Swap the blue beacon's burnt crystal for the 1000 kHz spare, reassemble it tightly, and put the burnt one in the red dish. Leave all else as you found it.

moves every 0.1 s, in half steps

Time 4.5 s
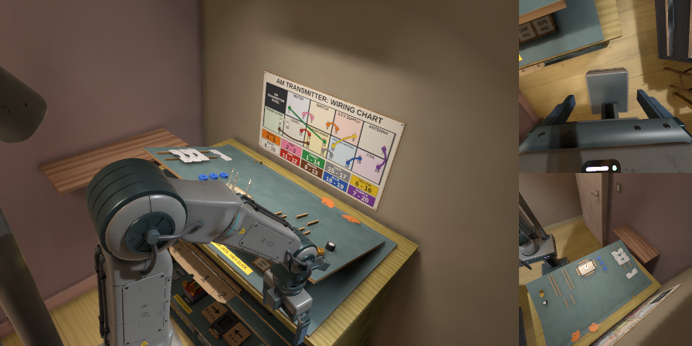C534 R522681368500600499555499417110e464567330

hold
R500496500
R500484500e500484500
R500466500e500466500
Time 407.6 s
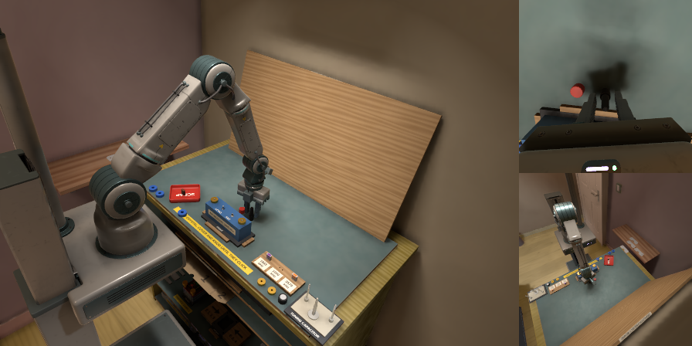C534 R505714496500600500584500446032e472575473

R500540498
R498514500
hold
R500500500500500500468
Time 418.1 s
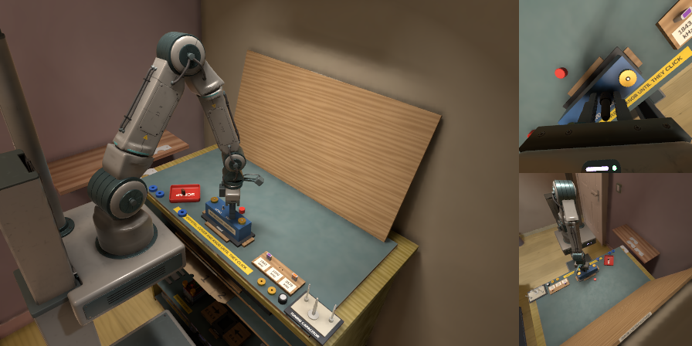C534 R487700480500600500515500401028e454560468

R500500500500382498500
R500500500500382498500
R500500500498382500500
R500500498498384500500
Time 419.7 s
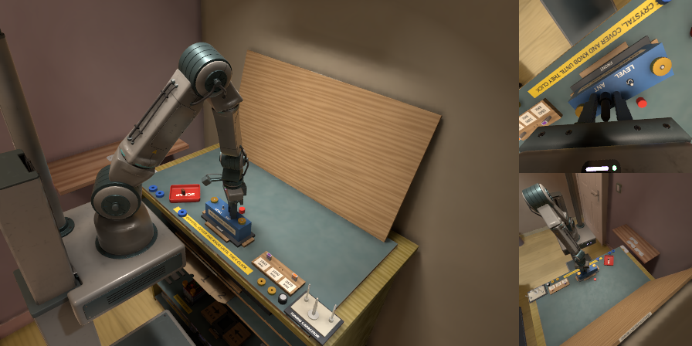C534 R487700480501600500462500593028e472562444

R500500500498390500500
R502500500500430500500
R500500500500472500500
hold
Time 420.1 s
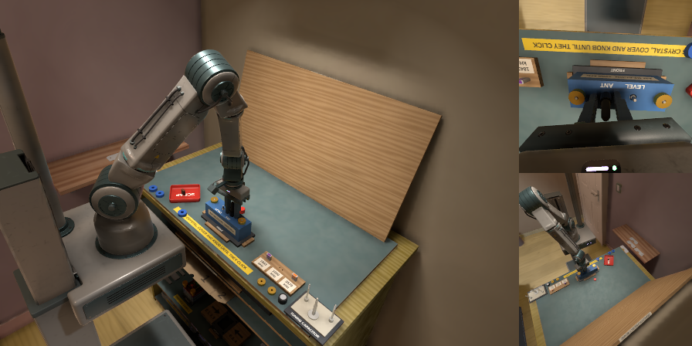C534 R487700480500600500421500561028e475564439

hold
R500500500500502500472
hold
hold
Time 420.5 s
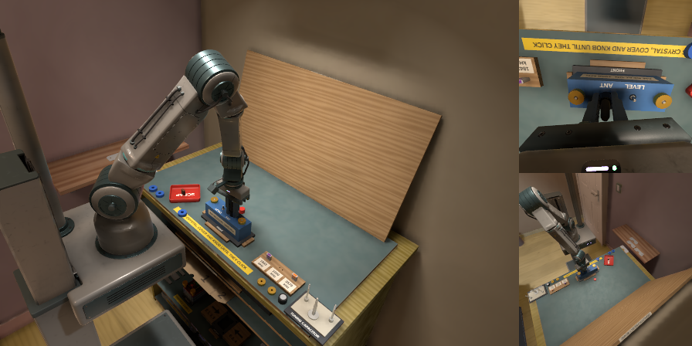C534 R487700481500600500421500561019e475564439

hold
R500500500500508500500
R500500500500546500500
R500500500502590500500
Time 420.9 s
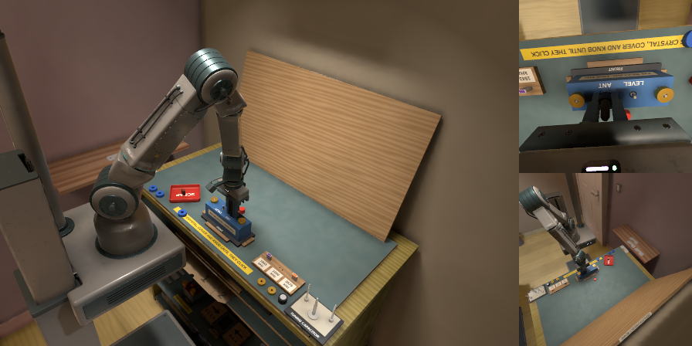C534 R487700481500600500436500577019e475563440

R500500500502614500500
R500500500502618500500e470486538
R500500500502618500500
R500500500502618500500
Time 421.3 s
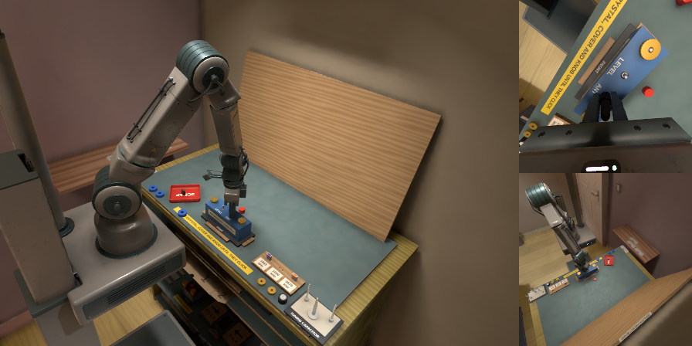C534 R487700480500600500514500599019e469561448

R500500500502618500500
R500498500502618500500
R500498500502618500500
R500498500502618500500
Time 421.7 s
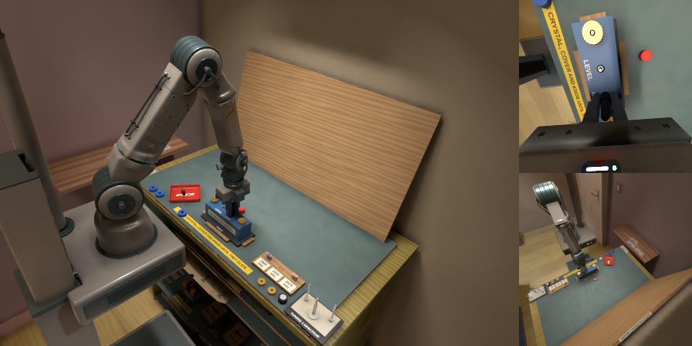C534 R487700480500600499583501555019e465560454

R500498500502618500500
R500498500502618500500
R500498500502618500500
R500498500502618500500
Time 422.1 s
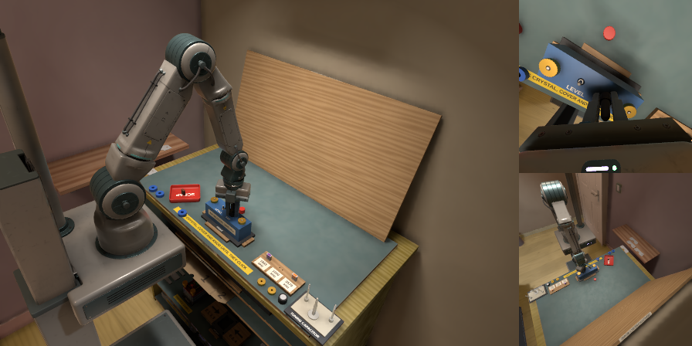C534 R487700480499600499597500475019e461559460

R500498500502618500500e474498531
R500498500502618500500
R500498500502618500500
R500498500502618500500
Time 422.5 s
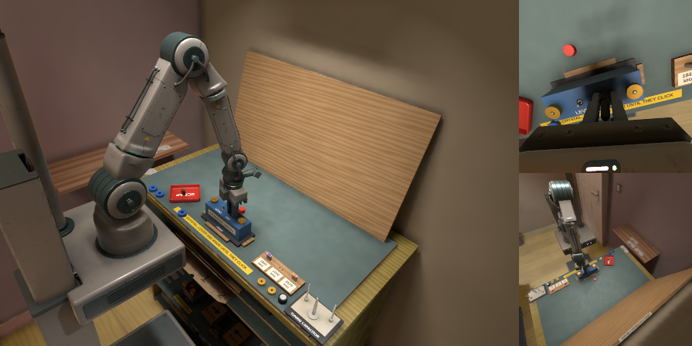C534 R487700480499600500554500416019e456560466

R500498500502618500500
R500498500502618500500
R500498500502618500500
R500498500502618500500
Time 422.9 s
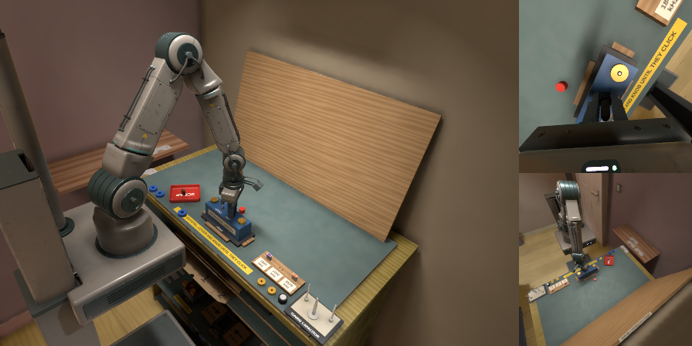C534 R487700480500600500464500407019e451561472

R500498500502618500500
R500498500502618500500
R500498500502618500500
R500498500502618501500
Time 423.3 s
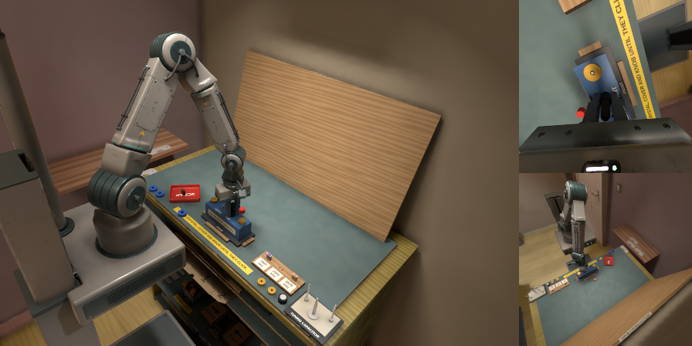C534 R487700480500600499406500465019e446563479

R500498500502618501500
R500498498502618501500e468518538
R500498498500618502500
R500498498500610502500
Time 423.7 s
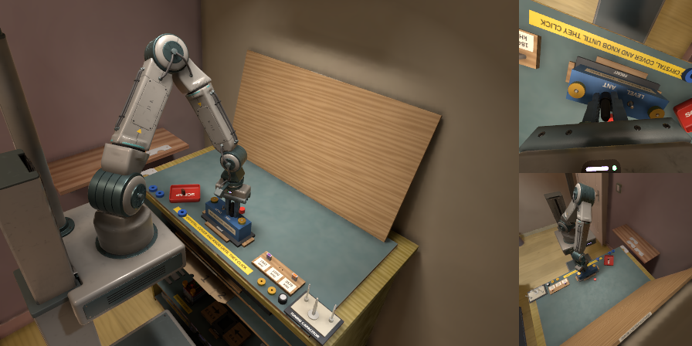C534 R487700480500600500411500546018e440567487

R500498498500570502500
R500498498500528500500
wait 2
R500498498500500502510
hold
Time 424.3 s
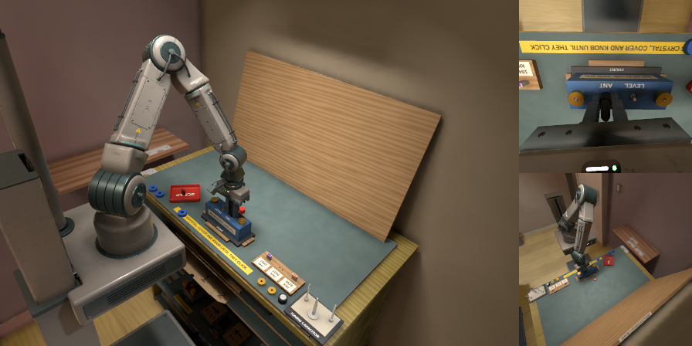C534 R487700480500600500424500565018e438569490

hold
R500498498500498500500
hold
hold
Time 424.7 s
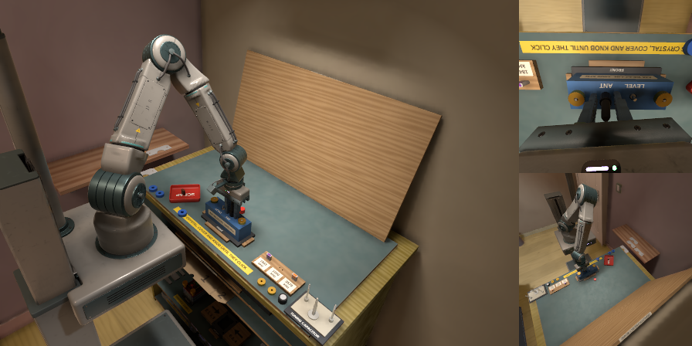C534 R487700479501600500423501564028e437568490

R500500500500492502500
R500500502500454500500
R500500502500410498500
R500500500500386498500
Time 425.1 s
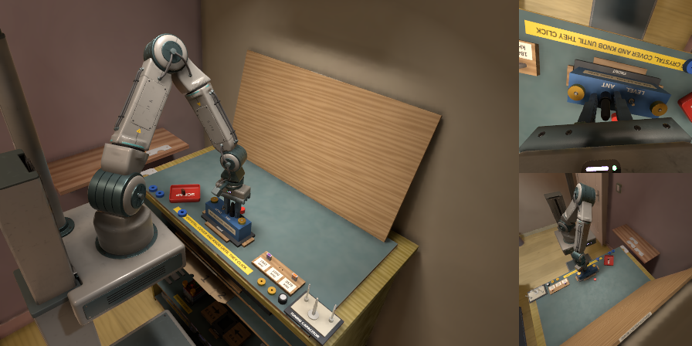C534 R487700480500600500407501538028e440567487

R500500498500382500500
R500500500500382500500
R500500500500382498500
R500500500500382498500
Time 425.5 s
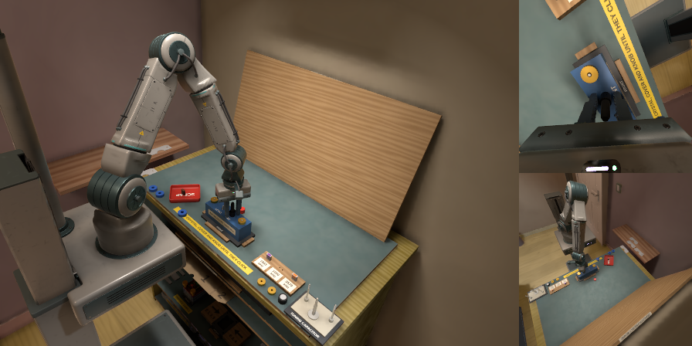C534 R487700480500600500410500456028e446563479

R500500500500382498500
R500500500500382500500
R500498500500382500500
R500498500500382498500
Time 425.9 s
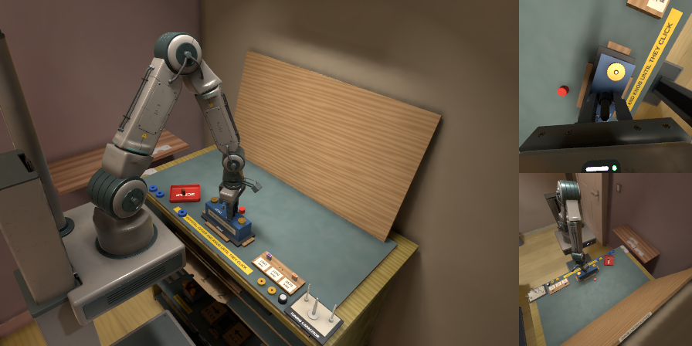C534 R487700480500600500473500404028e451561472

R500500500500382498500
R500500500498382499500
R500500500498382500500
R500500500500382500500
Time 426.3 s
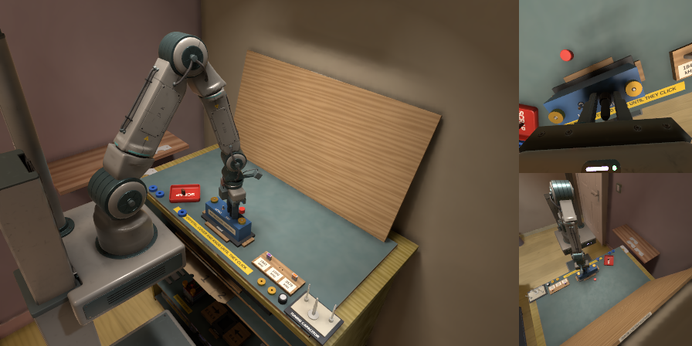C534 R487700480500600500545500411028e456560466

R500500498500382500500
R500500498500382498500
R500500500500382498500
R500500500498382499500
